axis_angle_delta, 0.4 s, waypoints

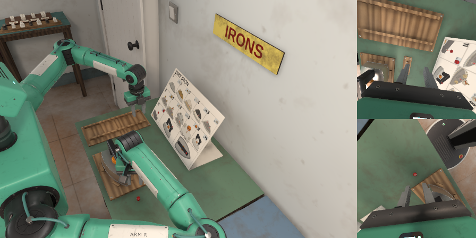R 380 -95 111, 1 0 -100, -87 50 -1, 32. L 548 231 139, 0 1 -100, 100 -2 0, 39. Base. Camera 201 -642 936, 41 62 -67, 85 -52 4

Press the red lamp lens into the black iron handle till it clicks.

right position: 0.1 -0.9 -6.3; rotation: -0.05 0.91 0.42 0.2
left position: 0.0 0.0 0.0
